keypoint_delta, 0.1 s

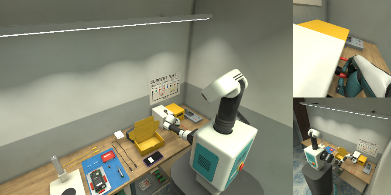R 223 970 1133, -18 93 33, 88 0 48, 9, tips 17 30 106, 18 64 108, 6 43 72, -10 41 63, -21 40 57. Base. Camera 999, -2 50 87, 100 4 0

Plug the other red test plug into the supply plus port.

R507501488t500500500i500500500m500501501r500500502l500500501 B500500500
